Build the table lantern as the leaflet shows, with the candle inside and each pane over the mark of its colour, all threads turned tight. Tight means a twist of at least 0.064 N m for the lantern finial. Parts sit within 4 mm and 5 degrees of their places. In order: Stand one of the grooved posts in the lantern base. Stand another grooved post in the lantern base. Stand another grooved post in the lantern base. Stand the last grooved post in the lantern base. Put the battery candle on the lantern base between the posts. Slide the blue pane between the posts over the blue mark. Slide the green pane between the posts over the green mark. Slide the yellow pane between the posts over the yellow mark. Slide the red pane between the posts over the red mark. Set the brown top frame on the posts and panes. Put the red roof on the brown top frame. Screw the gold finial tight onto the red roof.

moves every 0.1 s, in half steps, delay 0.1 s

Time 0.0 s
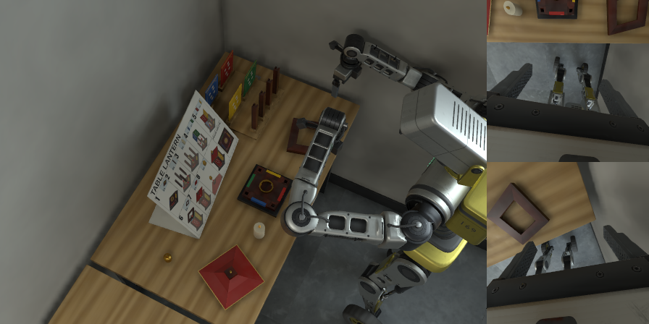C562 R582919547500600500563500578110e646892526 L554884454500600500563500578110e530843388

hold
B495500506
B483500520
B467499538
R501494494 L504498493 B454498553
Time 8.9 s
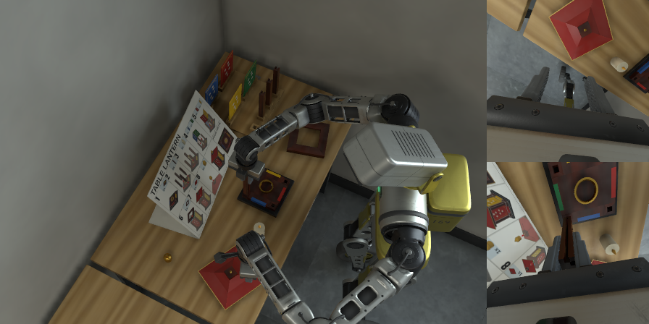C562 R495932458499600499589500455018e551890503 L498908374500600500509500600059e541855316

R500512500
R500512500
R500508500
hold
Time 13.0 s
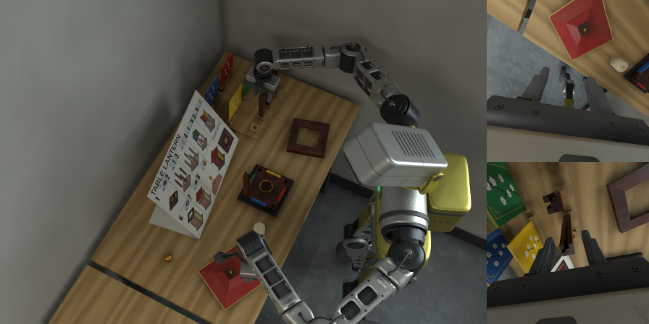C562 R509932541500600500589500455045e581873541 L498908374500600500509500600059e541855316

R500526500
R500512500
hold
hold
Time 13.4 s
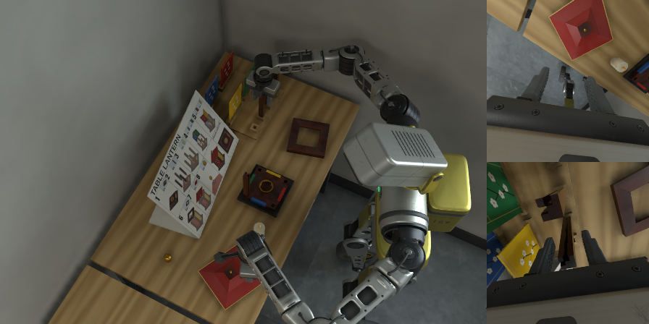C562 R509936541500600500589500455045e581875540 L498908374500600500509500600059e541855316

R500500500500500500460
R500500500500500500460
R500500500500500500464
hold
hold
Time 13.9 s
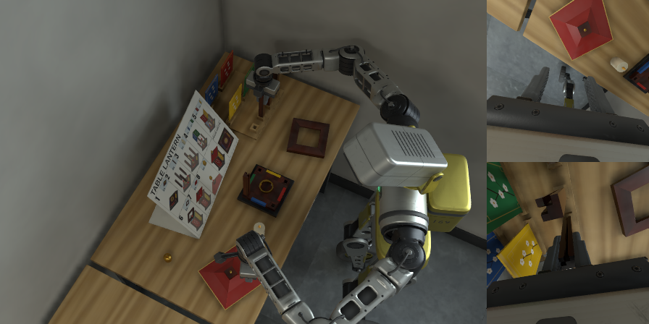C562 R509936541500600500589500455018e581875540 L498908374500600500509500600059e541855316

hold
R500480500
R501460498
R503456490500494500500
R507464477500484500500
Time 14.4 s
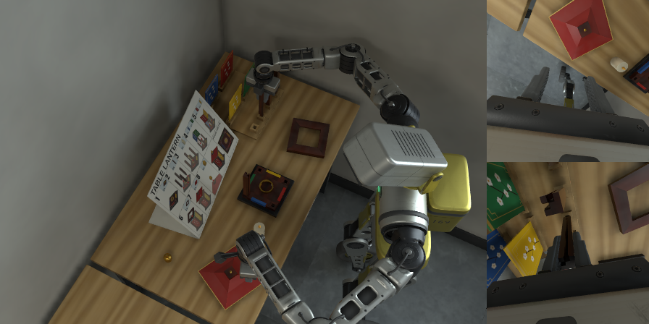C562 R509930540500600500590500457018e582873541 L498908374500600500509500600059e541855316

R515476447500466500500
R524484416500448500500
R531488393501434498500
R536486384499426497500e496496500
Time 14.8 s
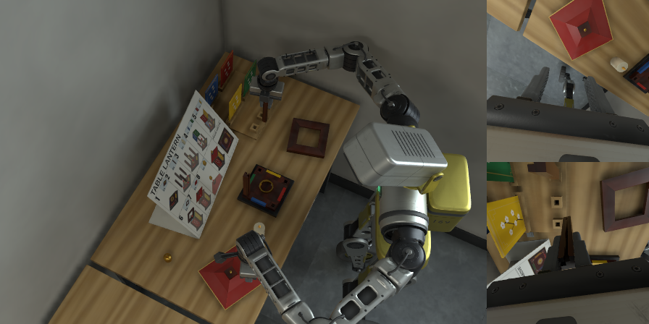C562 R514925524499600501600501490018e584872542 L498908374500600500509500600059e541855316

R536486379498422499500
R536486379498424499500
R536486379498424499500 L500500500
R536486379498424499500
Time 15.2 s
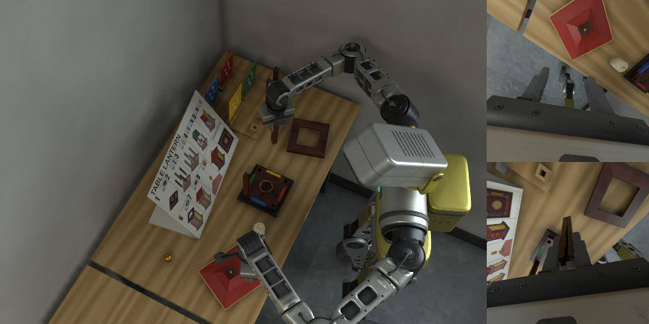C562 R521923501500600500592500539018e582872541 L498908374500600500509500600059e541855316

R536494379500424500500
R533502385500426500500
R527514406500440500500
R520526432498458499500
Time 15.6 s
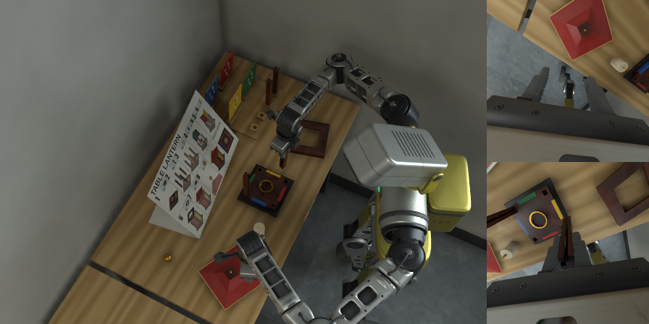C562 R529923474500600500554500584018e569879532 L498908374500600500509500600059e541855316

R512532463499476497500
R504528487
R501518498
hold
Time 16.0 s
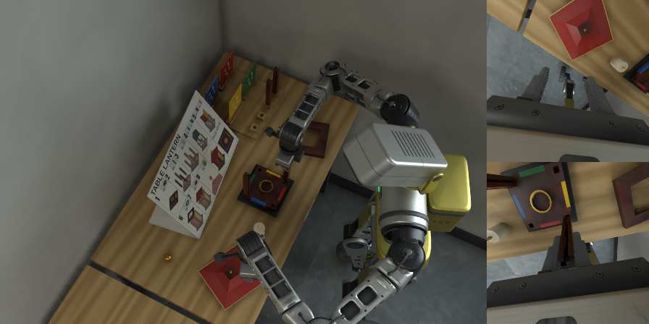C562 R530928469501600500545499590018e568882530 L498908374500600500509500600059e541855316

hold
hold
R499500502499500502500
R499502502
R497506501
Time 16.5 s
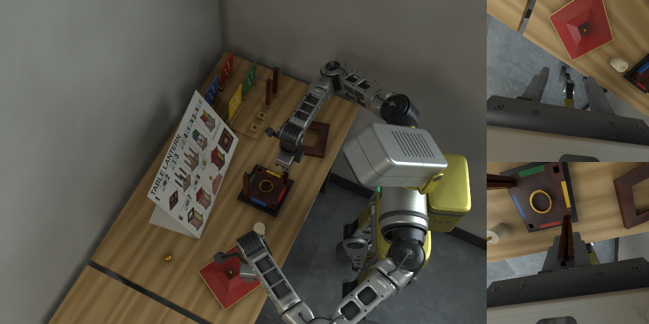C562 R530929469500600500545500589018e568882530 L498908374500600500509500600059e541855316

R497510501
R500512500
R500510500
R500510500
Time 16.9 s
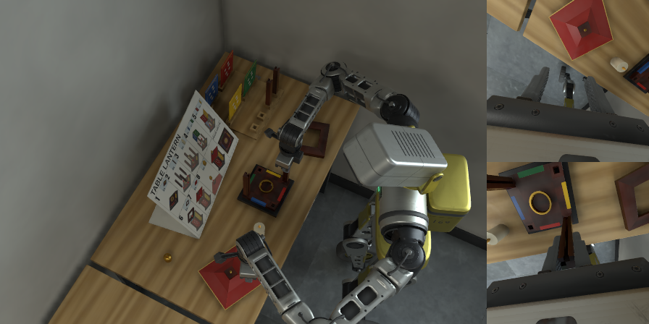C562 R530931469500600500545500589018e569883530 L498908374500600500509500600059e541855316

R500512500
R500514500
R500512500
R500508500
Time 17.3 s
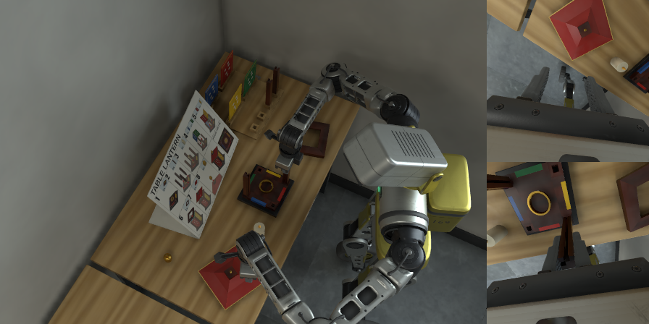C562 R530934469500600500545500589018e569884530 L498908374500600500509500600059e541855316

hold
hold
R500500500500500500523
hold
hold
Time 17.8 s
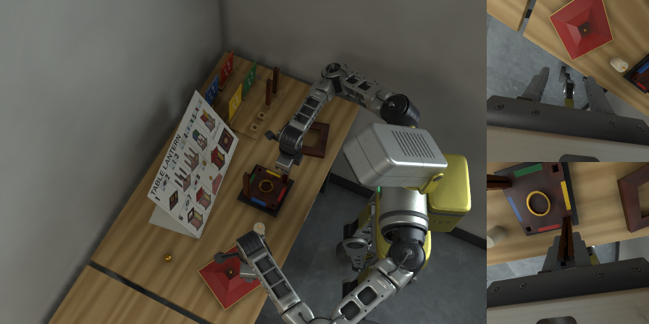C562 R530934469500600500545500589038e569884530 L498908374500600500509500600059e541855316

hold
R500496500
R500476500
R499450502e488476505
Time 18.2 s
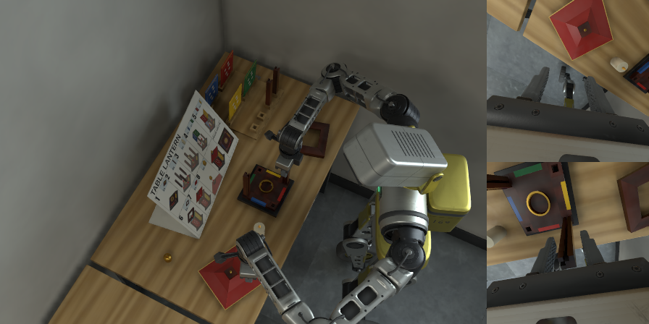C562 R530933469500600500545500589041e569884530 L498908374500600500509500600059e541855316

R499424502e482466505
R498410504e480462504
R496422521e494450517
R492446543500500500504e513450529
